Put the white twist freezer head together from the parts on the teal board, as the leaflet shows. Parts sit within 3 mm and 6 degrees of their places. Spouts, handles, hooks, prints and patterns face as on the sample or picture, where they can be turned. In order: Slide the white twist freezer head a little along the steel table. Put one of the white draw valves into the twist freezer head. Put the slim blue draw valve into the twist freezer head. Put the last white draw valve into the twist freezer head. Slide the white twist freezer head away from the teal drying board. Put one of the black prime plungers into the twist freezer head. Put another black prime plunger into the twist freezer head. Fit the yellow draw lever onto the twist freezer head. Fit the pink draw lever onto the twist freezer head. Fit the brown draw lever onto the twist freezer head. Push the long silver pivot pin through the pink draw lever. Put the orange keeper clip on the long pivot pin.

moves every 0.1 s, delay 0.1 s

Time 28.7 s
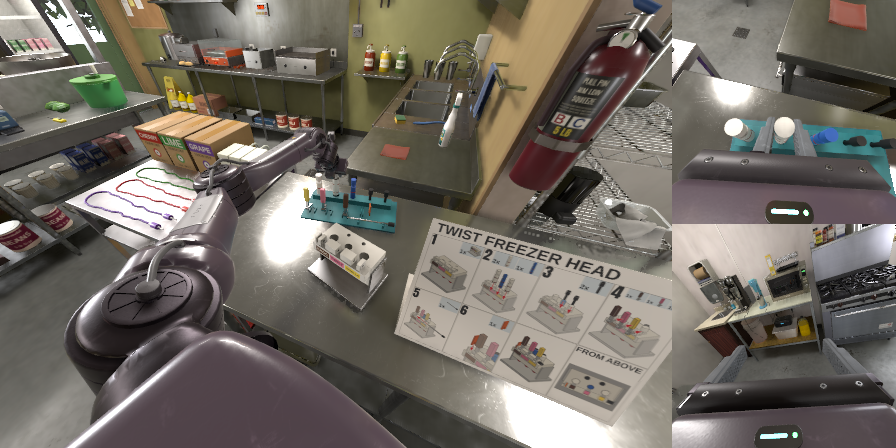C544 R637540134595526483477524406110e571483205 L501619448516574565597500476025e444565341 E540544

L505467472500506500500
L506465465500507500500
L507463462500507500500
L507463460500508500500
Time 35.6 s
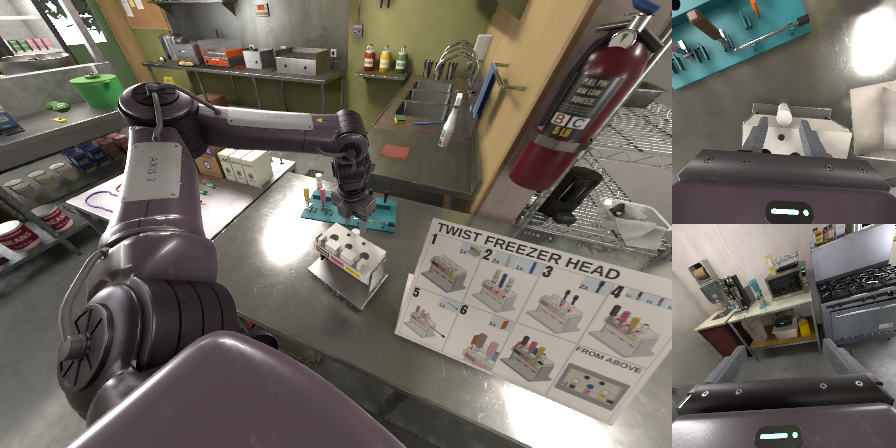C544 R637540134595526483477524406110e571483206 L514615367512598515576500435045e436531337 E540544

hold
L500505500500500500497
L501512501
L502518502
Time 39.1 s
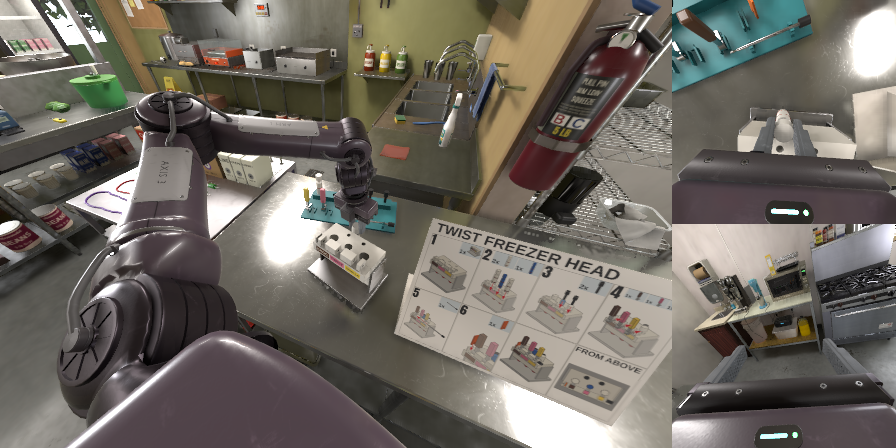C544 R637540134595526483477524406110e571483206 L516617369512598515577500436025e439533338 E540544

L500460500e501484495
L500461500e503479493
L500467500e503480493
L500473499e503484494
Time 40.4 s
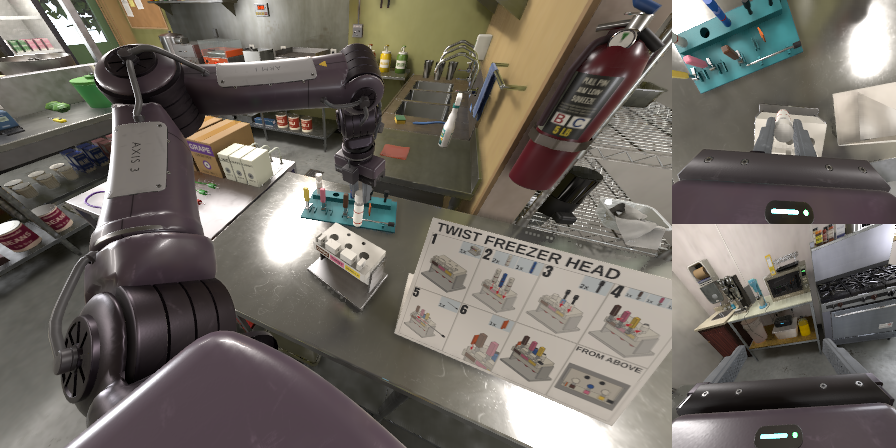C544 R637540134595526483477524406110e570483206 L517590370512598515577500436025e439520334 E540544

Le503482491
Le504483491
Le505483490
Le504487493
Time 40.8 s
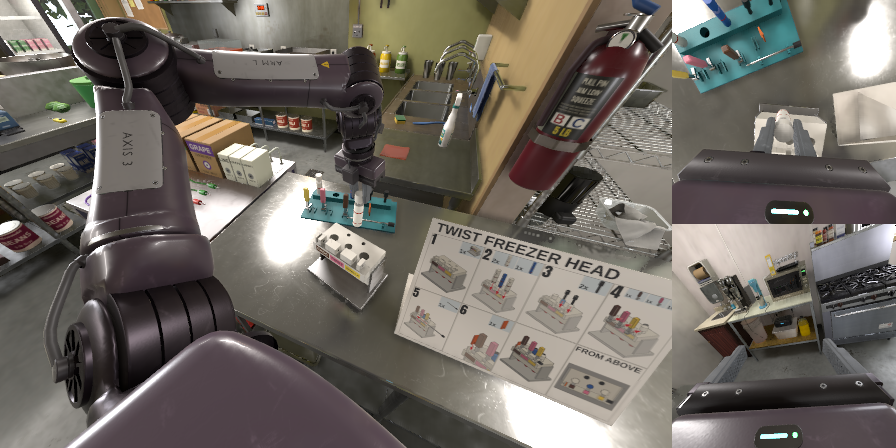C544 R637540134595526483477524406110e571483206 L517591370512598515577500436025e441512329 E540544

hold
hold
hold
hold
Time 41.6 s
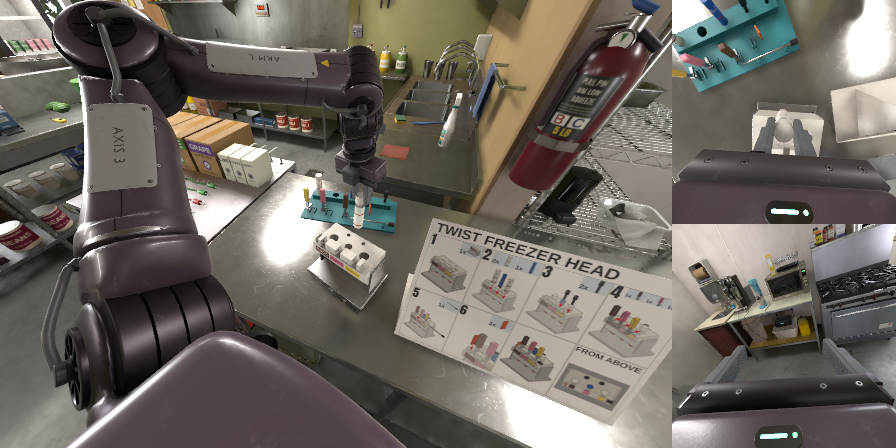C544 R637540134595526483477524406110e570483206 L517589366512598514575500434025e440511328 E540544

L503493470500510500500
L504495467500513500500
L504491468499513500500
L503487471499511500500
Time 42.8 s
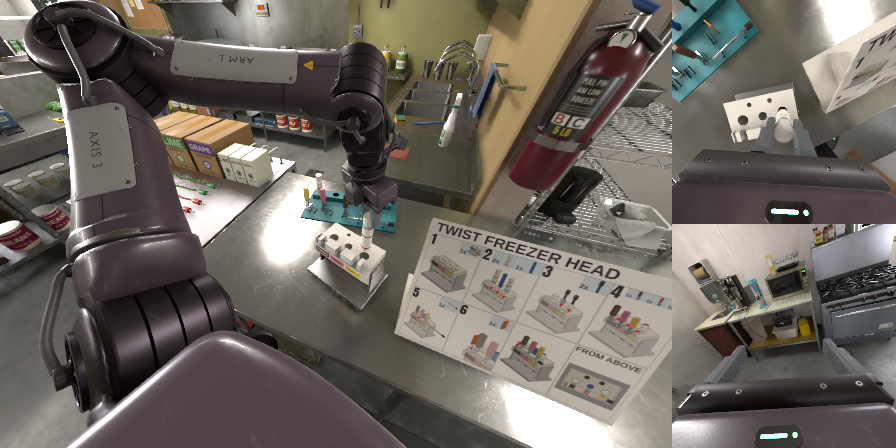C544 R637540134595526483477524406110e571483206 L520587344516598510554500416025e435511327 E540544

L499501499
L499506500
L499511500e504508507
L500515500499500501500e504510509
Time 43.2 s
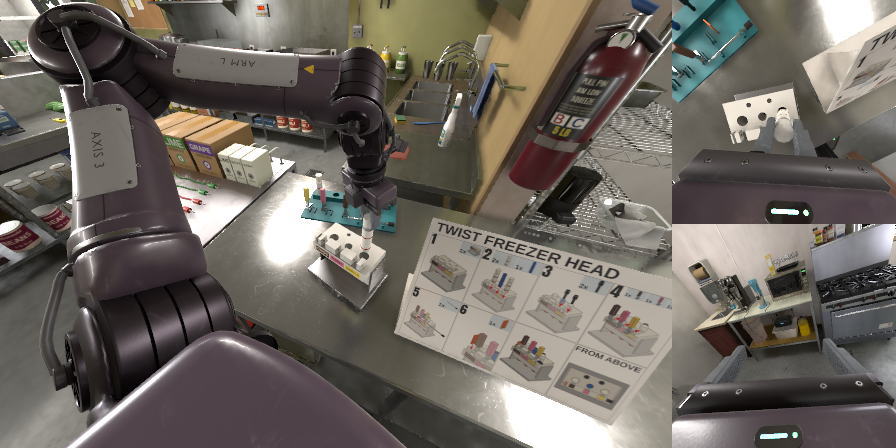C544 R637540134595526483477524406110e571483206 L520589344516598511554500416025e435512327 E540544

L500516499
L499513499
L499509499
L498508499
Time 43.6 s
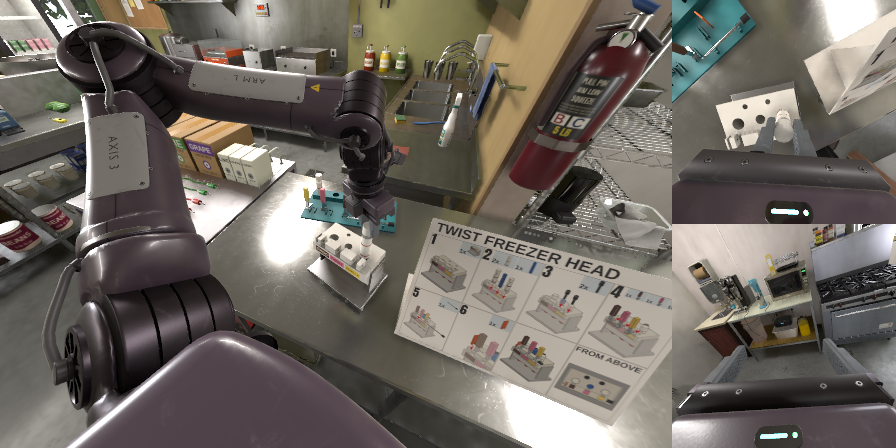C544 R637540134595526483477524406110e570483206 L520595344515598510554500416025e436515330 E540544

L498508499
L499509499
L499511499
L499514499
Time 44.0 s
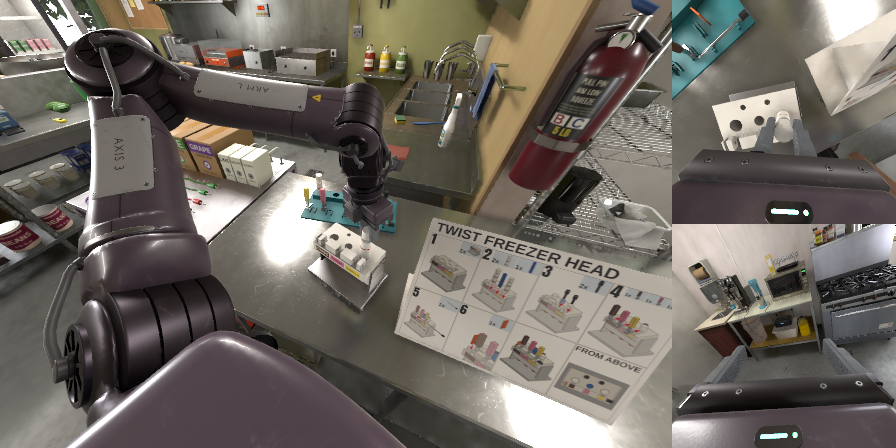C544 R637540134595526483477524406110e571483206 L520599344516598510554500416025e436517331 E540544

L499516499e502513508
L499517499
L499518499
L499519499e503511506
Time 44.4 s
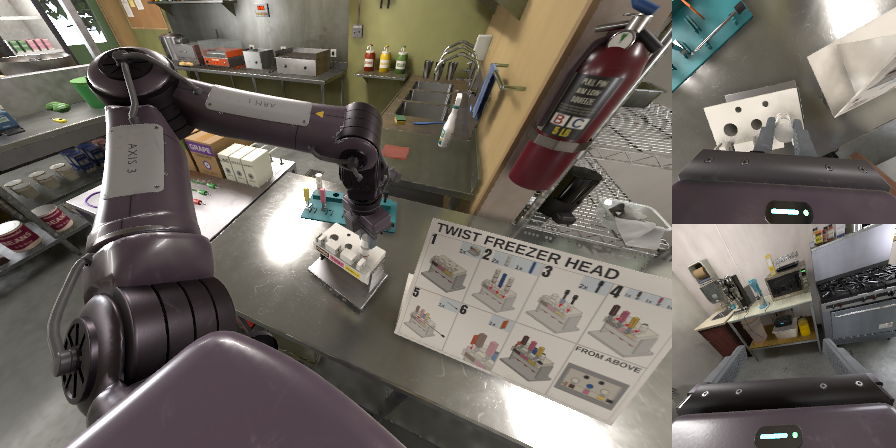C544 R637540134595526483477524406110e571483206 L520607344515598510554500416025e437522334 E540544

L499519499e502515507
L499518499e502512506
L499518499e503509505
L499516499e503509505
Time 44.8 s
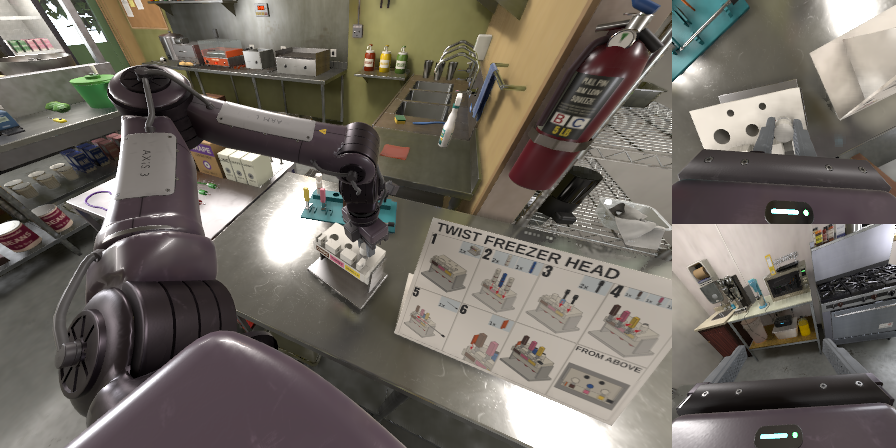C544 R637540134595526483477524406110e571483206 L520613344516598510554500416025e438526336 E540544

L499519499e503511505
hold
hold
L499515500499500500500
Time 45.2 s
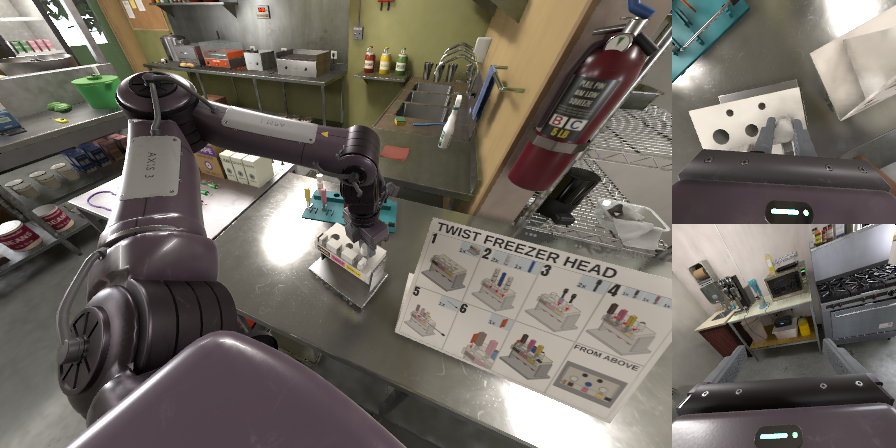C544 R637540134595526483477524406110e572483208 L521614345516598511554501416025e439528338 E540544

L499510500e499510503
L499506500e499507502
L499503500
L499502499
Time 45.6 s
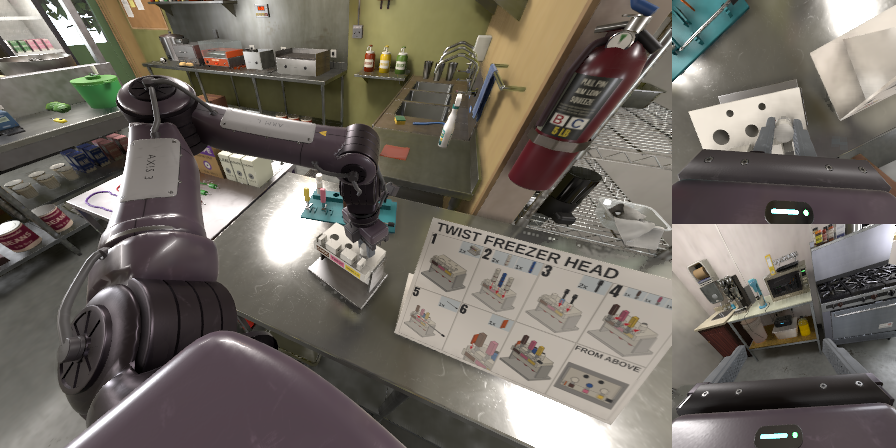C544 R637540134595526483477524406110e571483207 L520613344516598510554500416025e438528337 E540544

hold
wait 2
L499499499
hold
hold
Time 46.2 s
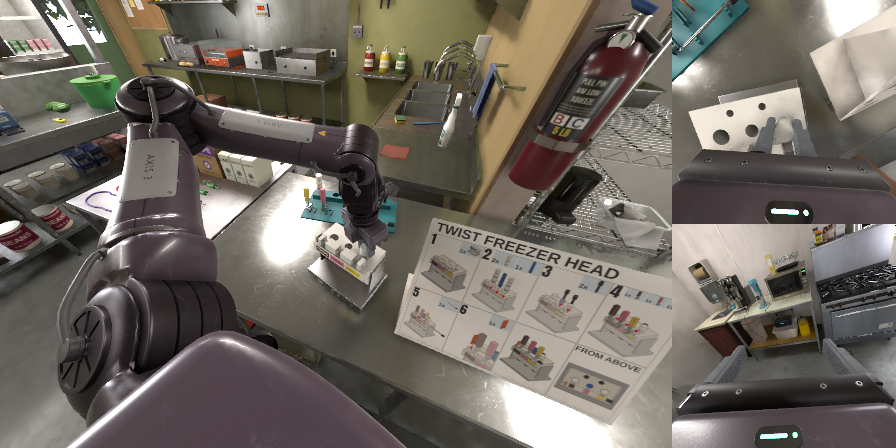C544 R637540134595526483477524406110e571483206 L520613344516598510554500416025e437529337 E540544

hold
L499499499500500500513
hold
hold
hold
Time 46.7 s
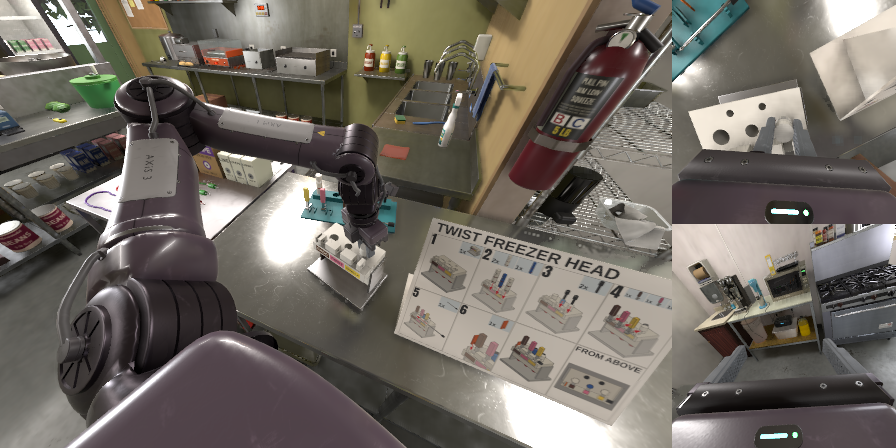C544 R637540134595526483477524406110e570483206 L520613344516598510554500416025e437529337 E540544

hold
hold
hold
L499496499
L498490498
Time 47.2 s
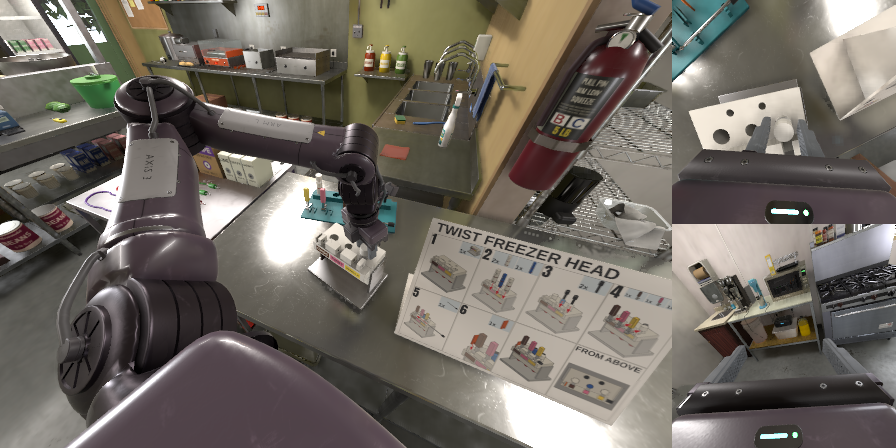C544 R637540134595526483477524406110e571483206 L520613344516598510554500416038e437529337 E540544

L496482498
L495476500
L496480513502497499500
L497491528504493497500
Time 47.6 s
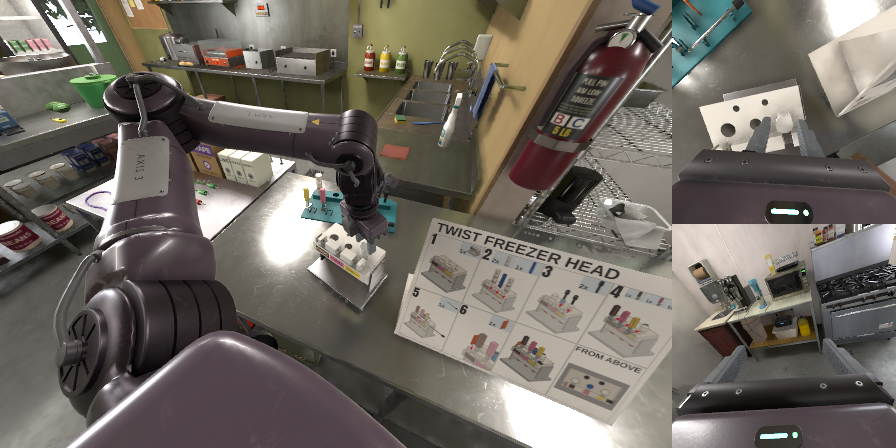C544 R637540134595526483477524406110e571483206 L519606343516598510554500416038e435527335 E540544

L498499542506490495500
L498502551508488495500
L498503554508487495500e499503501
L498503555508487494500e501503501
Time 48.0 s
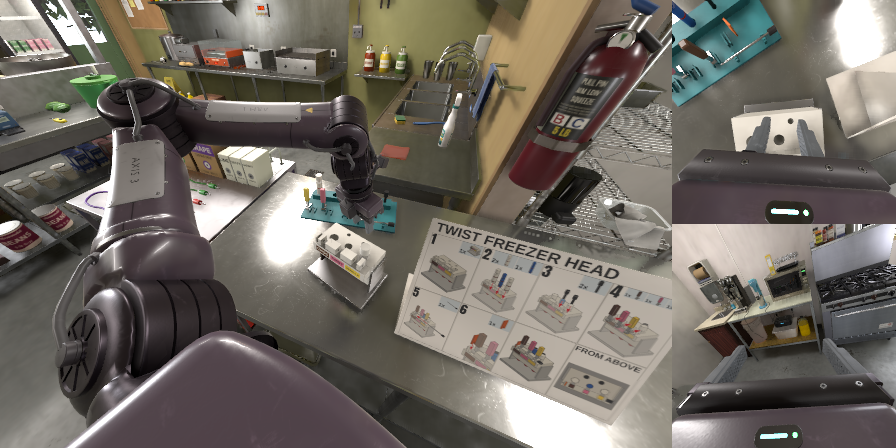C544 R637540134595526483477524406110e571483206 L518604361519596521565503424038e432529335 E540544

L498502555509487494500e502507503
L498502555509487494500e505512506
L498502555509487494500
L498503555509486494500
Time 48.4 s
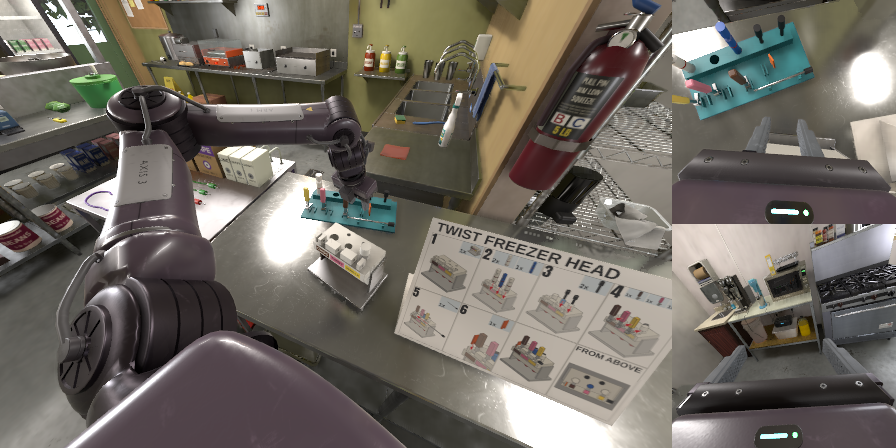C544 R637540134595526483477524406110e571483206 L517606388522590538581505441038e434533337 E540544

L498502555509486494500e511512507
L498502555509487494500
L497502555509487494500
L498501554509487494500
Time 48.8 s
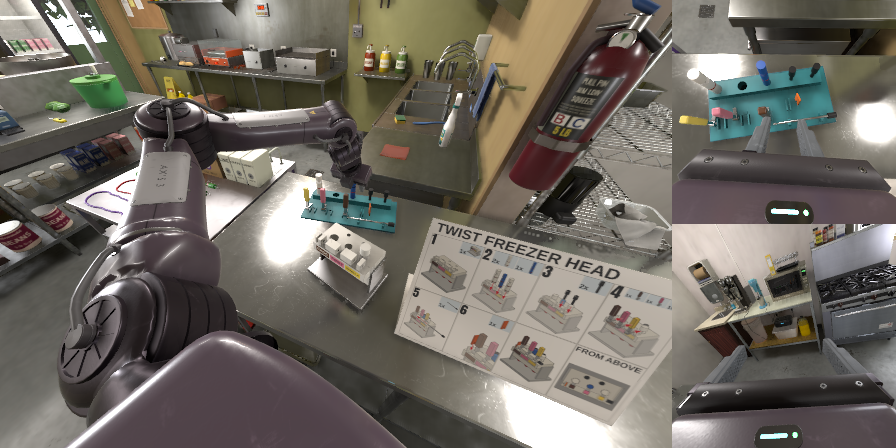C544 R637540134595526483477524406110e571483206 L517607409520584551590504457038e438537339 E540544

L499505549508489495500
L499510542507491496500
L500515530505494497500
L502519518503497498500
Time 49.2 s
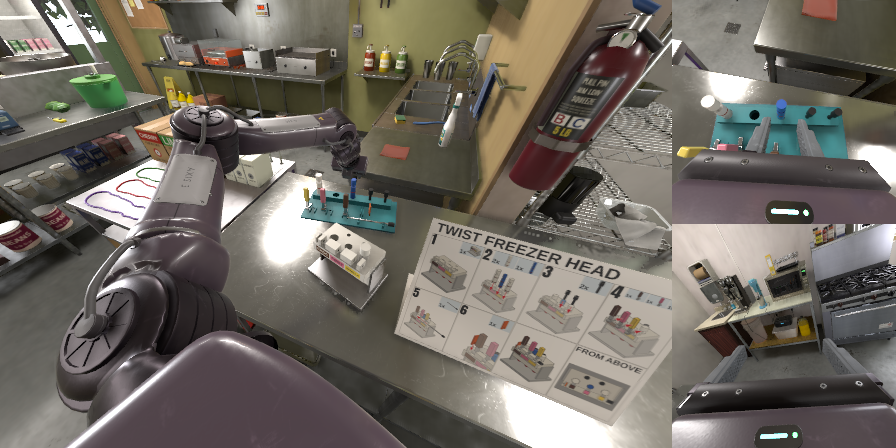C544 R637540134595526483477524406110e570483206 L515611433516576563597501475038e448541342 E540544

L502517509
L501513504
L501506501
L500502499
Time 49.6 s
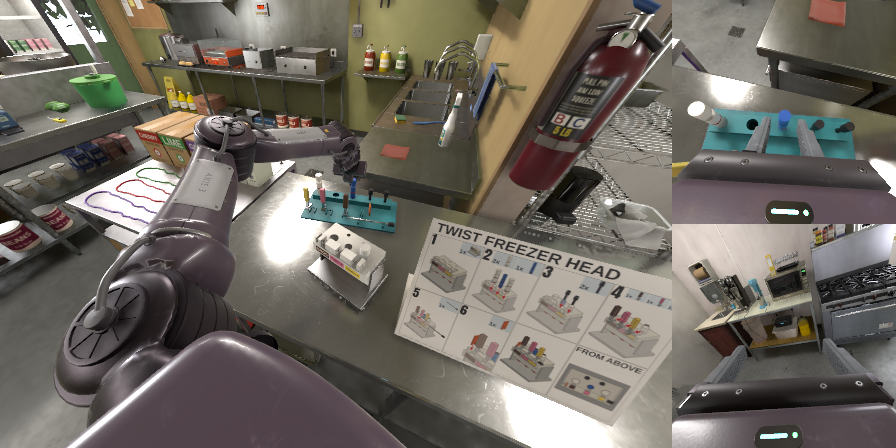C544 R637540134595526483477524406110e570483205 L516618437516574565597500476038e451544343 E540544

hold
hold
L501504503
L502510507
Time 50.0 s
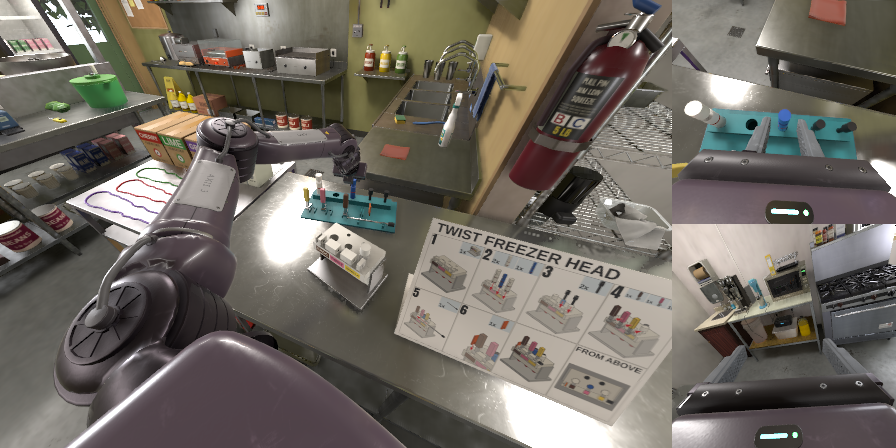C544 R637540134595526483477524406110e570483206 L516618437516574565597500476038e452545343 E540544

L503515510
L503516511
L503513509
L502509506500499499500
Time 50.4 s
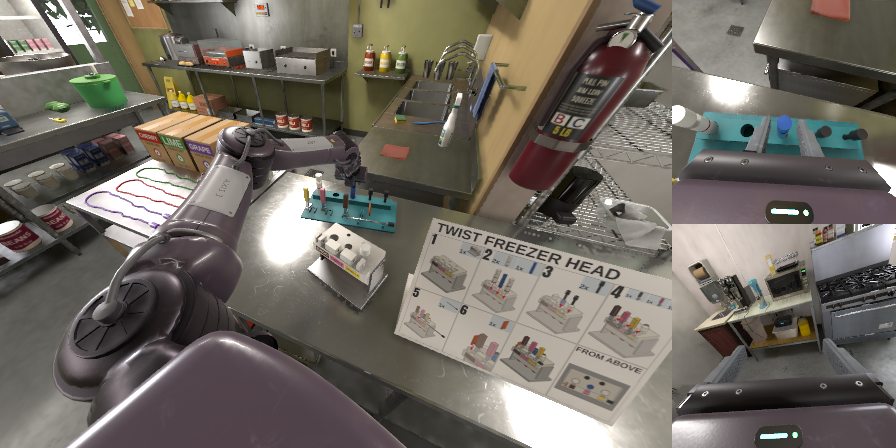C544 R637540134595526483477524406110e570483205 L518626443516574565597500476038e459550344 E540544

L500504503
hold
hold
hold
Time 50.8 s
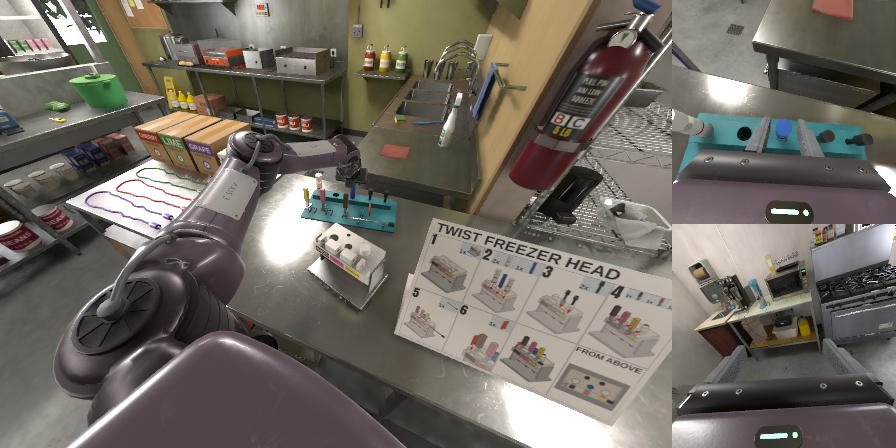C544 R637540134595526483477524406110e570483205 L518627444516574565597499477038e461551344 E540544

L500499499500500500462
hold
L499499498
hold
hold
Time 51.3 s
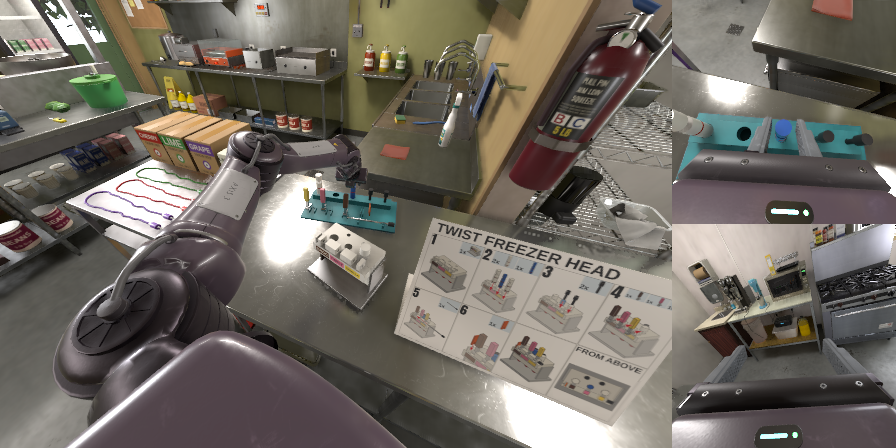C544 R637540134595526483477524406110e570483205 L518627444516574565597499477021e461551344 E540544

hold
hold
hold
L500492499
L500484499
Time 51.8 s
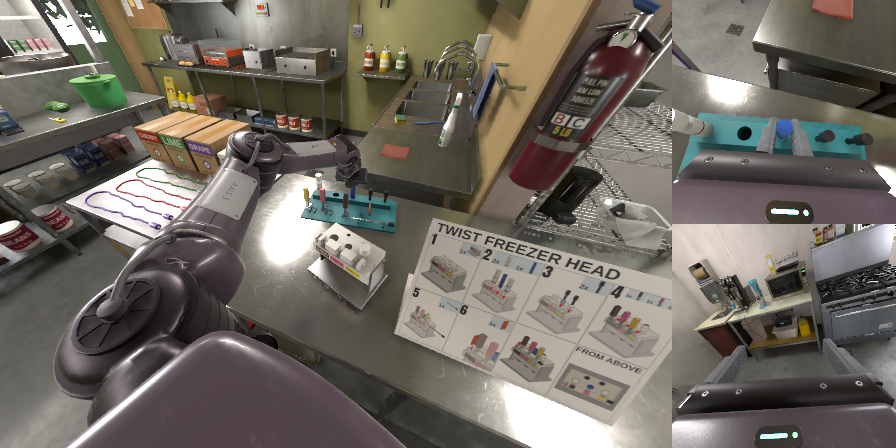C544 R637540134595526483477524406110e570483205 L518627444516575565597499477019e461551344 E540544

L499476498
L500473494500501500500e497484499
L501476483500504500500e485483498
L502481471501507500500
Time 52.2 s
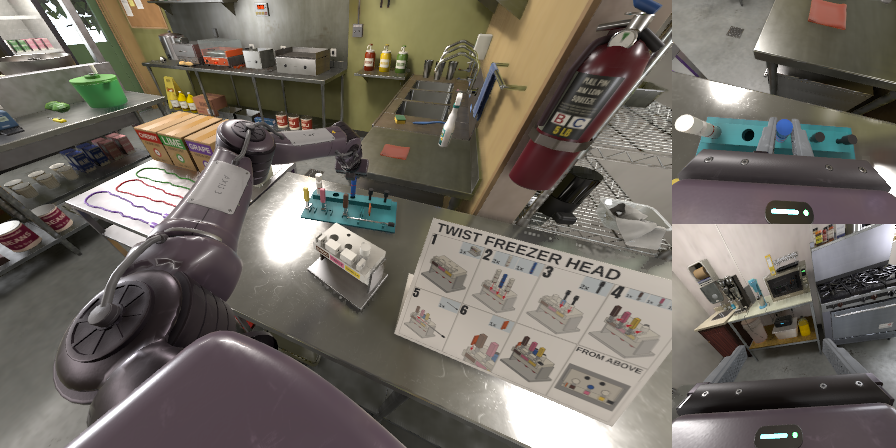C544 R637540134595526483477524406110e570483205 L519617442517574565597499475019e459546344 E540544

L503484460501510500500
L504484452500512500500
L505484448500513500500
L505484446500514500500
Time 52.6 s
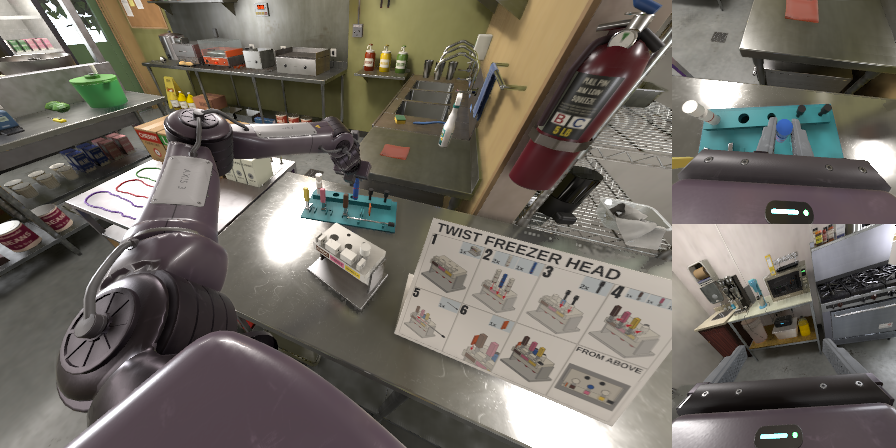C544 R637540134595526483477524406110e571483205 L520610424527574562592500461019e443540341 E540544

L502484446500515500500
L497484447499517500500
L492486451499519500500
L488487455499519500500
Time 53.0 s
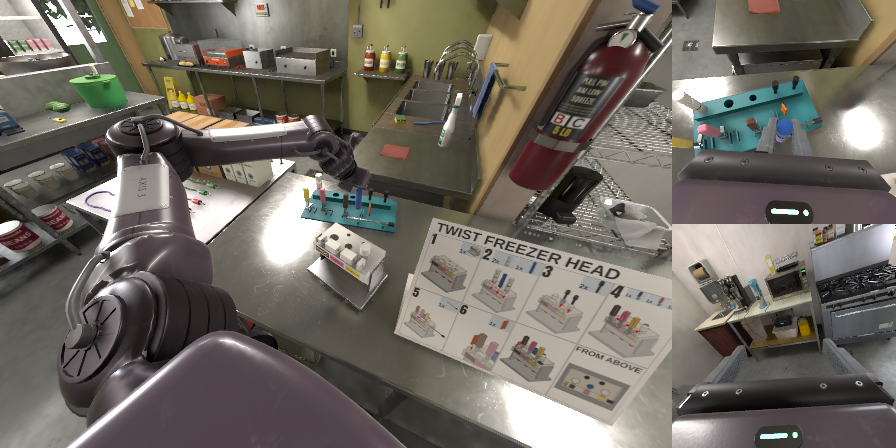C544 R637540134595526483477524406110e570483206 L520603399542574553578500437019e421543333 E540544

L486485457499519500500
L487482456499519501500
L490479454499519501500
L492476452499519500500
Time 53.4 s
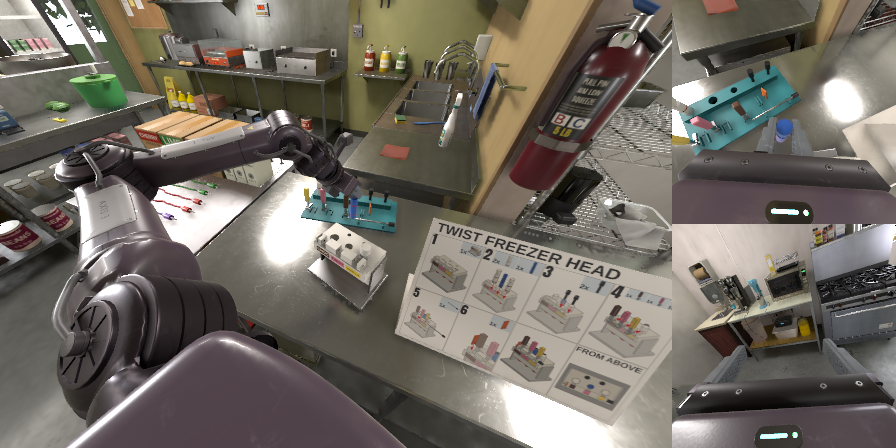C544 R637540134595526483477524406110e571483206 L515597383554574540560500420019e411548326 E540544

L493474450499519500500
L494475451499518500500
L495477457500516500500
L495482463500514500500
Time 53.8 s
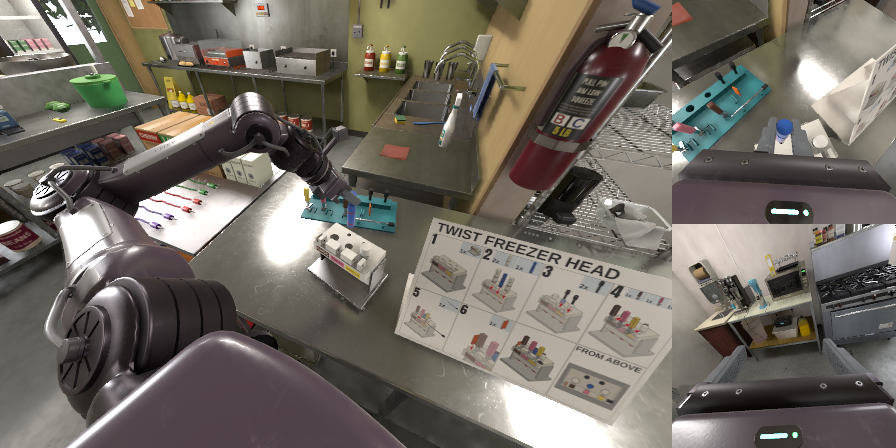C544 R637540134595526483477524406110e571483206 L512586362563574524537500407019e404554319 E540544

L497495472499510500500
L498508482499506500500e498509496
L499513491
L499511497500501500500
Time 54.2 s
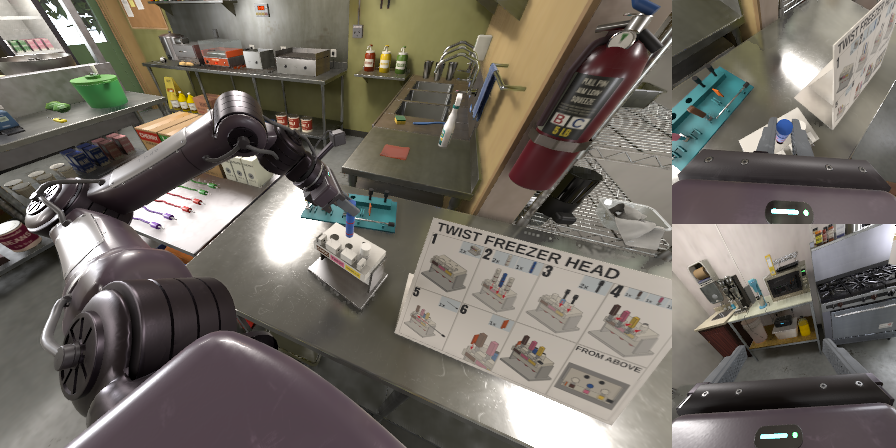C544 R637540134595526483477524406110e571483207 L511586352565574516524499403019e401557316 E540544

L499507499
hold
hold
hold
L499505499
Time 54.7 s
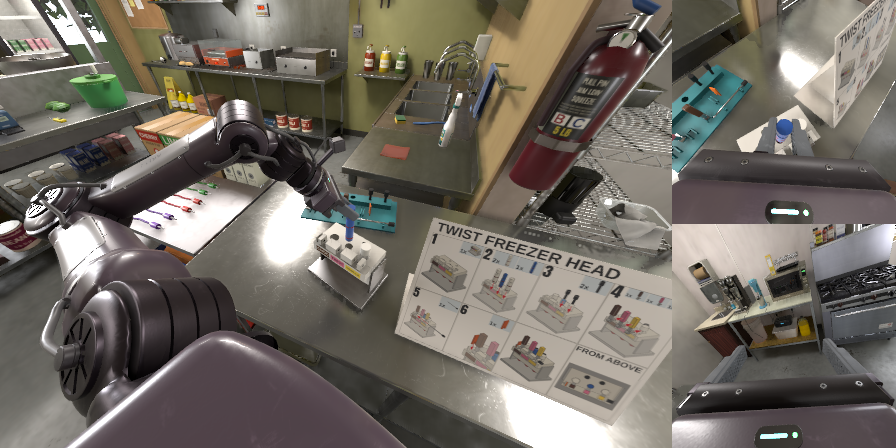C544 R637539134595526483477524406110e571483206 L511588352565575515524499403019e401559315 E540544

L499511500
L499514500
L500514500
L500511499
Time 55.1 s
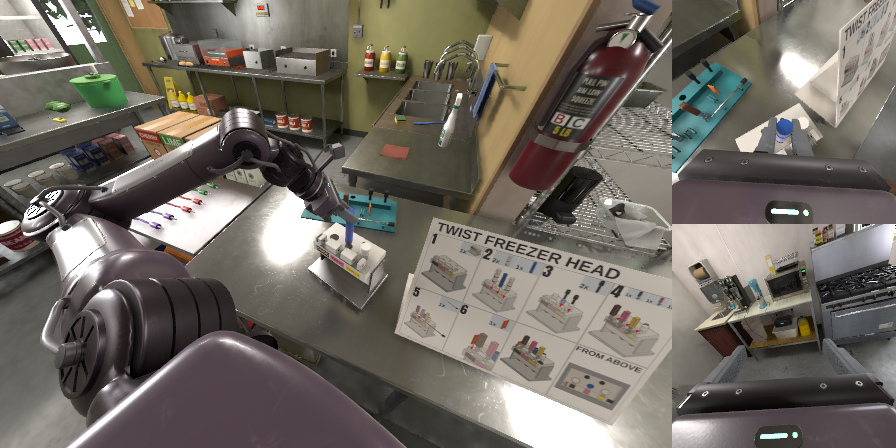C544 R637540134595526483477524406110e571483206 L511592352565575515524499403019e400560314 E540544

L499508499
L499507498
L500508498
L499510499
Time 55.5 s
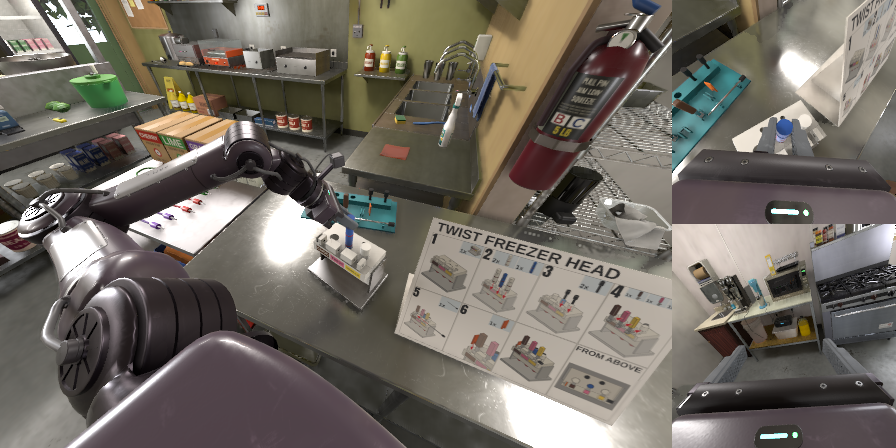C544 R637540134595526483477524406110e571483207 L511597352565574515524499403019e399560313 E540544

L499511500
L499514500
L499517499
L499519499e500505498
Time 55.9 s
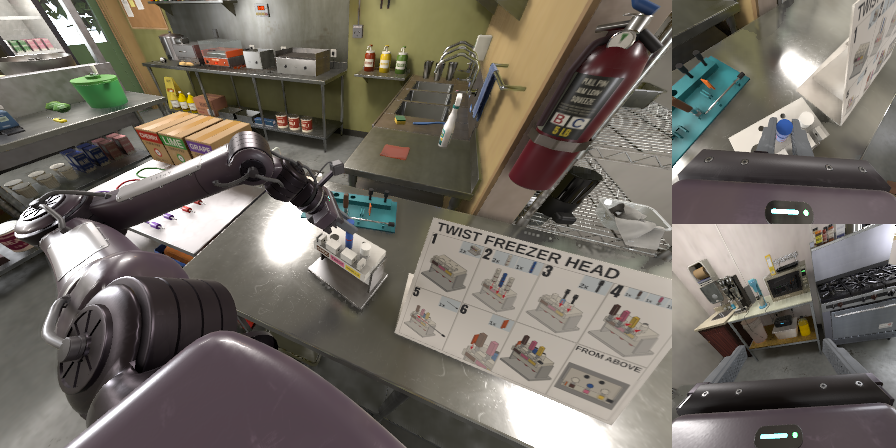C544 R637540134595526483477524406110e571483207 L511601352565574515524499403019e399561312 E540544

L499519499
L499519500
L499519499
L499519499
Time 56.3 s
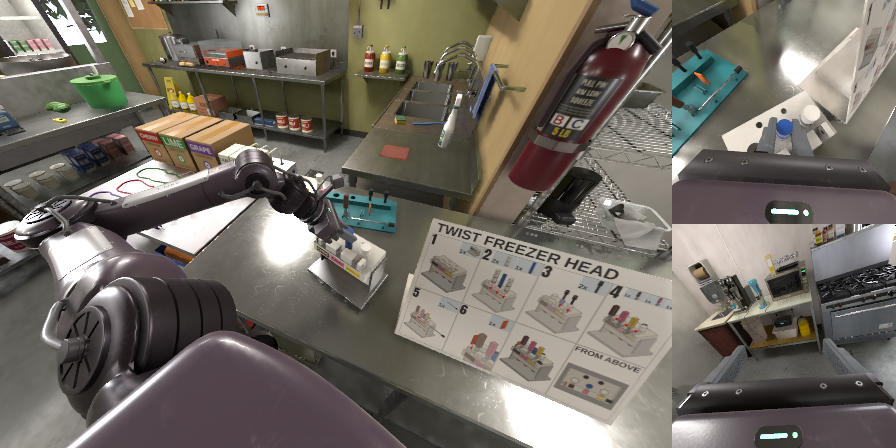C544 R637540134595526483477524406110e571483207 L511610352565574515524499403019e398563311 E540544

L499519500
L499516500
L498517499
L499518499
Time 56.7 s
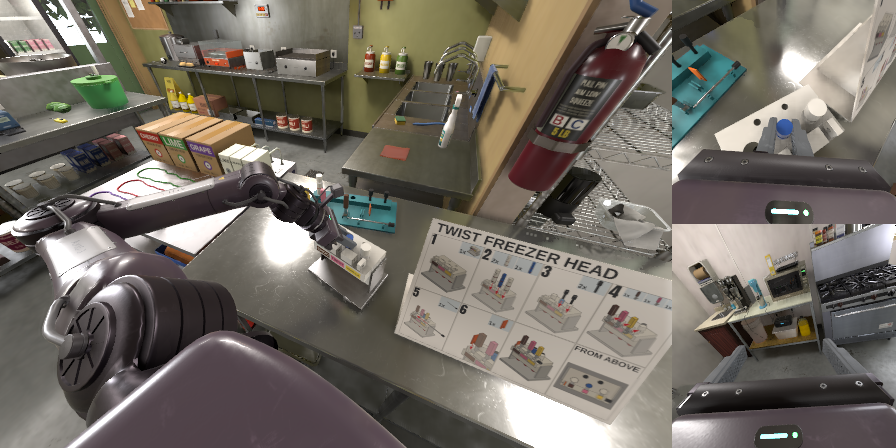C544 R637540134595526483477524406110e571483207 L511614353566574516524500403019e398562312 E540544

L499517500
L499513500
L499509500
L499504499
